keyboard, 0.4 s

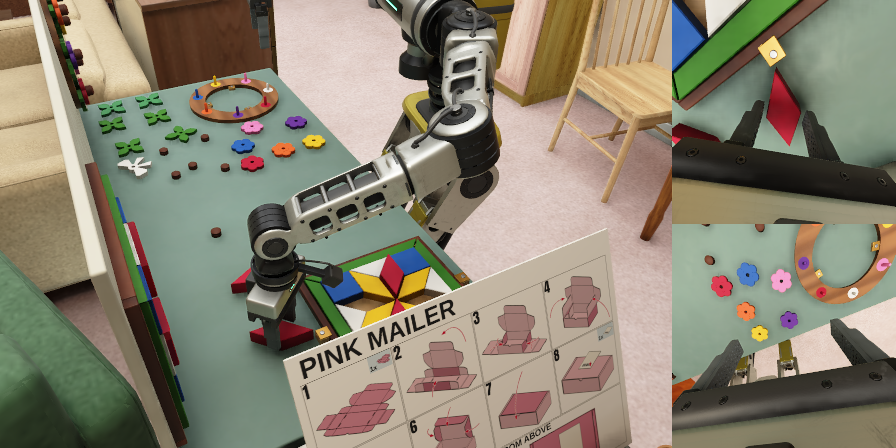R -172 480 1230, 0 100 0, -26 0 97, 110. L -85 697 552, 0 100 0, -34 1 -94, 49. Base. Camera 731, 0 65 76, 100 0 0

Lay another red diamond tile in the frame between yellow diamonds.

L> r1 x49
